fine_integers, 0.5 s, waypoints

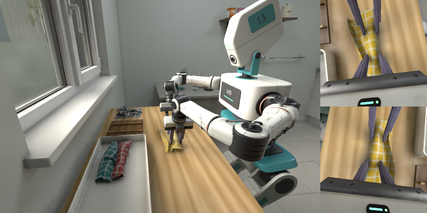R 425 -43 19, 0 38 -93, 100 2 0, 38. L 426 58 19, 1 -38 -93, -100 -1 0, 35. Base. Camera 561 803 485, -7 -94 -34, -100 8 -1
42544,-4314,1883,-19926,-20275,-3900,3821,42621,5810,1895,20241,-19987,3962,3510,0,0,0

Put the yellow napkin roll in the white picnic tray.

42541,-4316,1886,-19931,-20274,-3893,2427,42625,5817,1897,20247,-19978,3962,2424,-1,0,2
